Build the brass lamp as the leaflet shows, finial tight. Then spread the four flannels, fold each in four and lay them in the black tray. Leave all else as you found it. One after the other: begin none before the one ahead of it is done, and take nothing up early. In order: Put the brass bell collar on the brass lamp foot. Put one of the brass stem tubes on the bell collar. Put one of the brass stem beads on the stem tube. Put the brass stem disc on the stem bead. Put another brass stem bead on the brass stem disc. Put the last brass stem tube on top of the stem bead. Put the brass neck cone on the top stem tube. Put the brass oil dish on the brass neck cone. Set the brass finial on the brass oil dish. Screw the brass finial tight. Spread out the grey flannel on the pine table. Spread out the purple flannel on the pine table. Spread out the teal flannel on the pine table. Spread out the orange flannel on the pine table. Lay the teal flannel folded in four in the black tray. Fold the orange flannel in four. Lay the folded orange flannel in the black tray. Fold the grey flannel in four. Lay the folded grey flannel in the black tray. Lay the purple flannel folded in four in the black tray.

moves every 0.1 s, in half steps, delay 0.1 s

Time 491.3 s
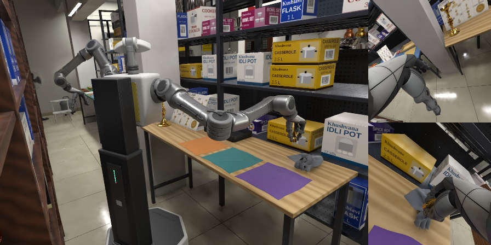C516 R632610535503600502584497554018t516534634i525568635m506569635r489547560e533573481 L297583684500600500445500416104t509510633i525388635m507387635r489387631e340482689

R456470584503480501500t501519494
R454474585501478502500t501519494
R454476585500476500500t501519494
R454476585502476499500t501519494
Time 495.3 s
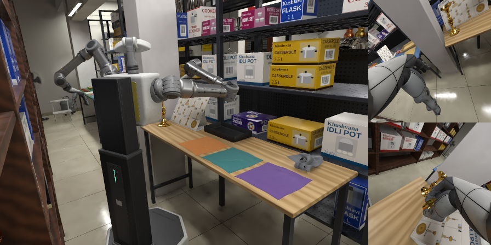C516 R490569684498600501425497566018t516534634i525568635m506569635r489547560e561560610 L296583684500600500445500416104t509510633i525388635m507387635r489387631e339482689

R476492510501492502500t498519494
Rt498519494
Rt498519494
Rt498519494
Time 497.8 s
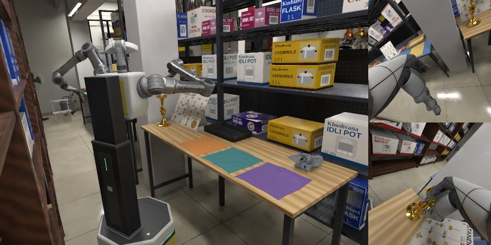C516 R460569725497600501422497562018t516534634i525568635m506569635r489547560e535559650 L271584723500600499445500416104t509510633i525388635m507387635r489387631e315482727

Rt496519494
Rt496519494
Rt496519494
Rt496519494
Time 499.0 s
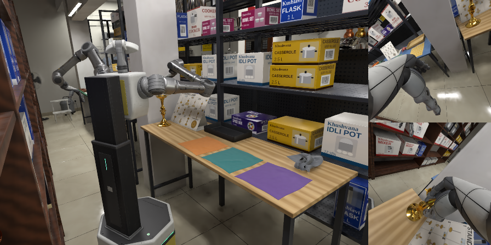C516 R460569725497600501418497556018t516534634i525568635m506569635r489547560e534559653 L272583723500600500445500416104t509510633i525388635m507387635r489387631e315482727

R488500518500468500500t496519494
R487500520502466499500t495519494
R485500521503466501500t495519494
R486500519500466500500t495519494
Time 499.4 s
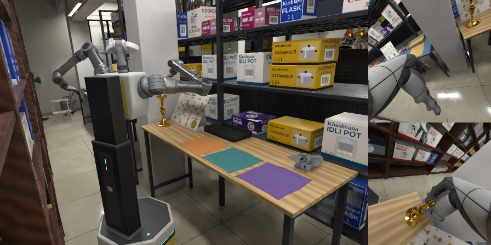C516 R457569730496600501406496534018t516534634i525568635m506569635r489547560e528558660 L272583723500600500445500416104t509510633i525388635m507387635r489387631e315482727

R486500519500466500500t495519494
R487500520500466500500t495519494
R487498520502466499500t495519494
R487500520502466499500t495519494
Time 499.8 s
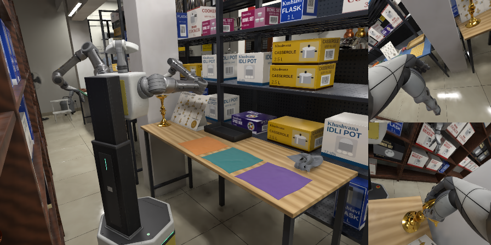C516 R454570735496600500400496508018t516534634i525568635m506569635r489547560e521556668 L272583723500600500445500416104t509510633i525388635m507387635r489387631e315482727

R486500519500466500500t495519494
R486500519500468500500t495519494
R485498521502468499500t495519494
R487500520502466499500t495519494
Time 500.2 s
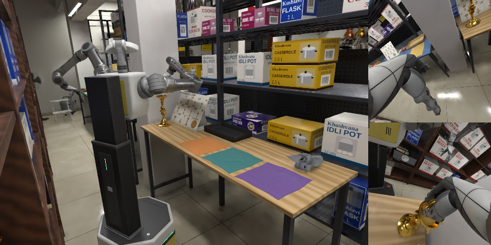C516 R450570741496600499402496483018t516534634i525568635m506569635r489547560e512553677 L272583723500600500445500416104t509510633i525388635m507387635r489387631e315482727

R486500519499466498500t495519493
R488502518499466498500t495519493e451458534
R488506520502466499500t495519494e452452532
R492508518502468499500t494519494e450454531
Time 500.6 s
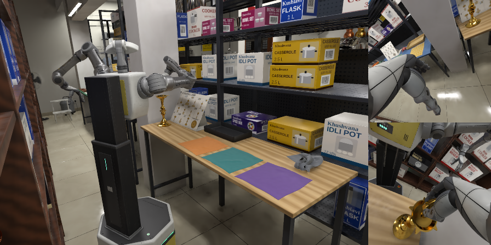C516 R448572746497600498410497457018t516534634i525568635m506569635r489547560e501546684 L272583723500600500445500416104t509510633i525388635m507387635r489387631e315482727

R493508516500470500500t494519494e448460527
R494506511502476499500t494519494e453468523 Le498496501
R496502506502484499500t494519494e465480516
R500500500t494519494
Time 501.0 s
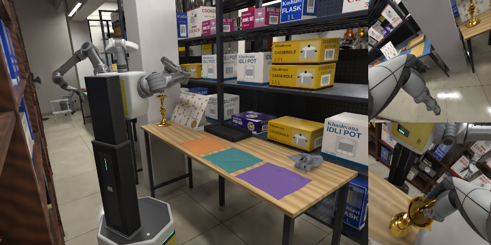C516 R446574749497600498419497441018t516534634i525567635m506568635r489547560e493539688 L272583723500600500445500416104t509510633i525388635m507387635r489387631e315482727

Rt494519494
Rt494519494
Rt494519494
Rt494519494i499490497
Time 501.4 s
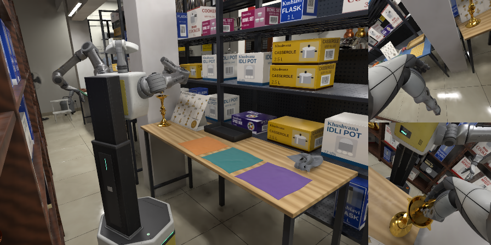C516 R446574749498600498419497441018t516534634i525567635m506568635r489547560e493539688 L272583723500600500445500416104t509510633i525388635m507387635r489387631e315482727

Rt494519494
R498496494t494519493
Rt494519493i498491497
Rt494519493
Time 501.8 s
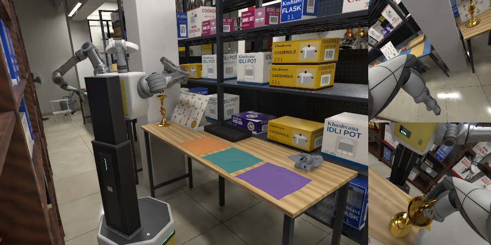C516 R446574749498600498419497441018t516534634i526567635m506568635r489547560e493539688 L272583723500600500445500416104t509510633i525388635m507387635r489387631e315482727

Rt494519494
Rt494519494
Rt494519494
R500498496500498500500t494519494
R502500495t494519494e493488503 Le503500501
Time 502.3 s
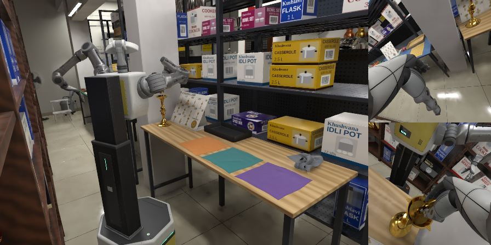C516 R446574749498600498420497441018t516533634i526567635m506568635r489547560e493539688 L272583723500600500445500416104t509510633i525388635m507387635r489387631e315482727

R502504495t494519494e496488501
R503506497498500501500t494519494e491490504
R503506497t494519494e490490506
R500506496t494519494e493490505
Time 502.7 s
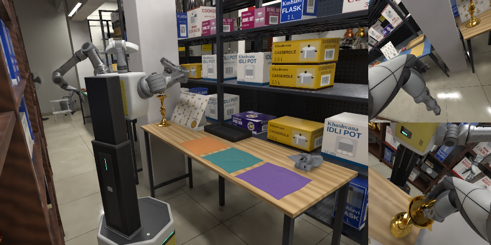C516 R446576749497600497420496440018t516533634i526567635m506568635r489547560e493537688 L272583723500600500445500416104t509510633i525388635m507387635r489387631e315482727

R500506496t493519494e494492502
R502502495498500501500t493519494e492490501
R502500495t493519494
Rt493519493
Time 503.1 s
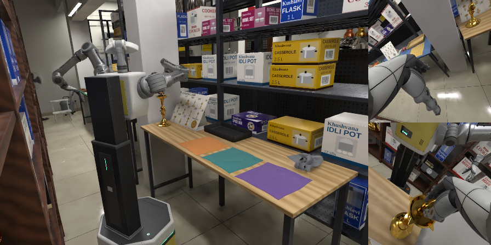C516 R447577749497600496420495440018t516533634i526567635m506568635r489547560e493535688 L272583723500600500445500416104t509510633i525388635m507387635r489387631e315482727

Rt493519493
Rt493519494
Rt493519494
Rt493519494
R500498496t493519494e491488504
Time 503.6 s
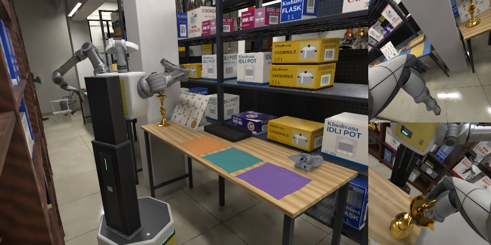C516 R447577749497600495420495440018t516533634i526567635m506568635r489547560e493535688 L272583723500600500445500416104t509510633i525388635m507387635r489387631e315482727

R500500496t493519494e492486501
R501500497t493519494e492490501
R501498497503500501500t493519494e494492502
R500500496t493519494
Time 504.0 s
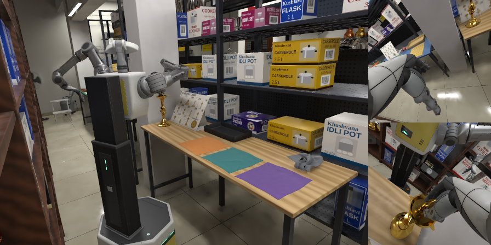C516 R446578749497600496420495440018t516533634i526567635m506568635r489547560e493533688 L272583723500600500445500416104t509510633i525388635m507387635r489387631e315482727

R500502496t493519493
Rt493519494
R500500496t493519494
R500500496t493519494
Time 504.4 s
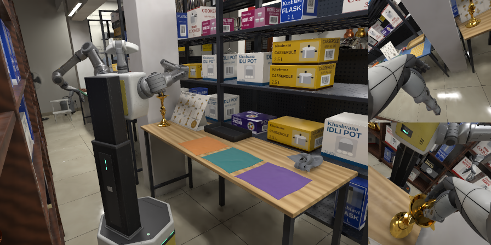C516 R446579749497600496420495440018t516533634i526567635m506568635r489547560e494533687 L272583723500600500445500416104t509510633i525388635m507387635r489387631e315482727

Rt493519494
Rt493519494
Rt493519494
Rt493519494
Rt493519494
Rt493519494
R500498496t493519494
Rt493519493
R500500496t493519493
R500500496t493519494
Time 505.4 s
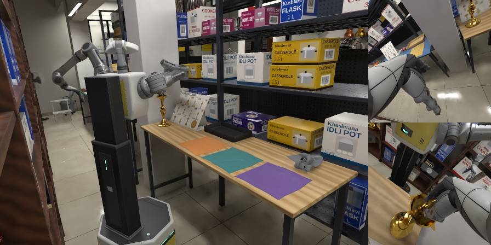C516 R446579749497600496420495440018t516533634i526567635m506568635r489547560e494534687 L272583723500600500445500416104t509510633i525388635m507387635r489387631e315482727

R500500496t493519494
Rt493519494
R500498496t493519494
Rt493519494
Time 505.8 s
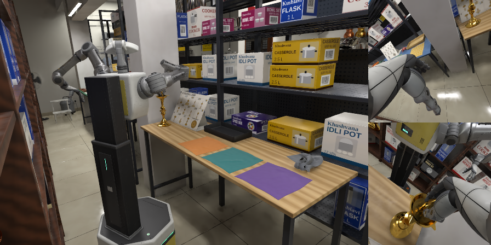C516 R446580749497600496420495440018t516533634i526567635m506568635r489547560e494534687 L272583723500600500445500416104t509510633i525388635m507387635r489387631e315482727

Rt493519494
Rt493519494
Rt493519494
Rt493519494
R500498496t493519494
R500500496t493519494
R500500496t493519494
R500500496t493519494
R500500496t493519493
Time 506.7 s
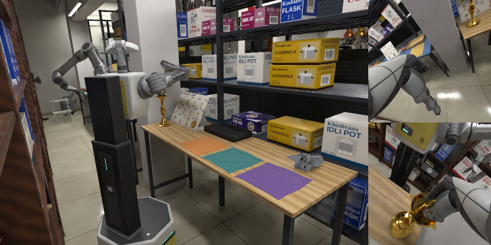C516 R446580749497600497420495440018t516533634i526567635m506568635r489547560e494534687 L272583723500600500445500416104t509510633i525388635m507387635r489387631e315482727

R500500496500502500500t493519493
Rt493519493
Rt493519494
Rt493519494
R500498496500506500500t493519494
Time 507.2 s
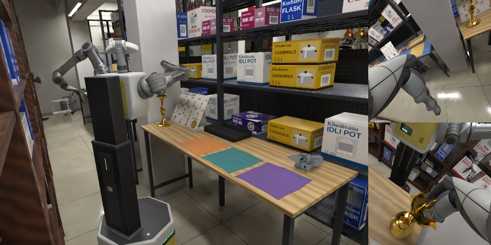C516 R446580749497600496420495441018t516533634i526567635m506568635r489547560e494534687 L272583723500600500445500416104t509510633i525388635m507387635r489387631e315482727

R500498496500514500500t493519494
R500498496500522500500t494520494
R500498496500530500500t494519494
R500498496501534502500t494520494
